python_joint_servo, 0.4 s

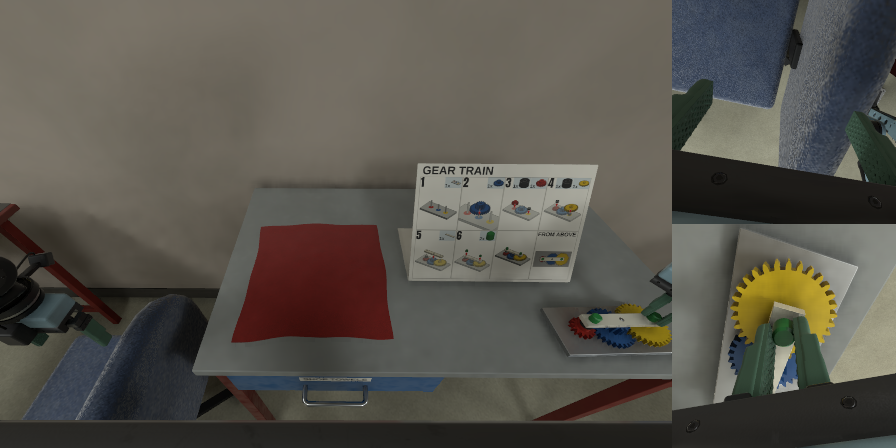R joints 51 69 -44 56 -101 79 40, 398 -676 875, 0 1 -100, -86 -52 -1, 17. L joints 48 87 -57 110 80 -72 24, 333 494 908, -1 0 -100, 0 -100 0, 110. Torso joints 501. Base. Head 0 45. Camera 116 1 1428, 71 0 -71, 0 -100 0
right.servo_j([0.889, 1.200, -0.770, 0.972, -1.769, 1.378, 0.697])
right.gripper.move(0.017)
left.servo_j([0.838, 1.516, -0.994, 1.918, 1.400, -1.259, 0.416])
left.gripper.move(0.110)
torso.move(0.501)
base.move(0.000, 0.000, 0.000)
head.move(0.001, 0.786)

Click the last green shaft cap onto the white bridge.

right.servo_j([0.890, 1.201, -0.770, 0.970, -1.768, 1.380, 0.694])
right.gripper.move(0.027)
left.servo_j([0.839, 1.516, -0.993, 1.920, 1.400, -1.260, 0.417])
